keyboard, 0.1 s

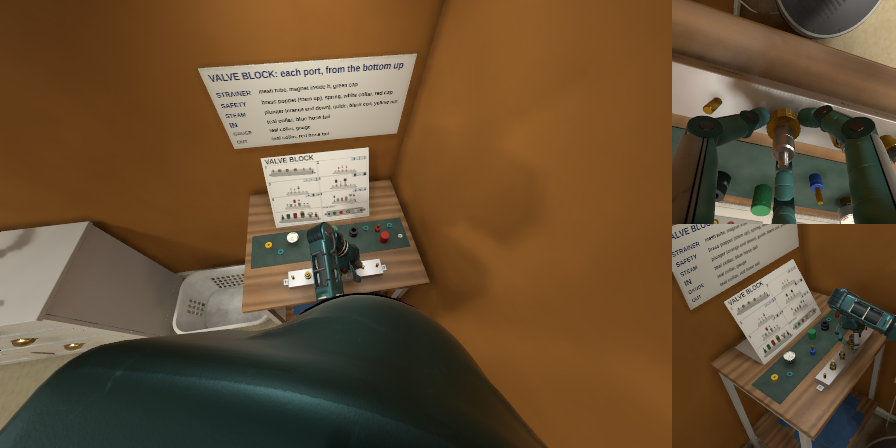R 28 788 314, 0 100 0, -100 0 9, 33, tips 0 -26 152, 21 12 152, -21 12 152. Base. Head 20 57. Camera 844, 0 84 54, 100 0 0

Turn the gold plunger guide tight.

> q11 z5 middle -1 0 0
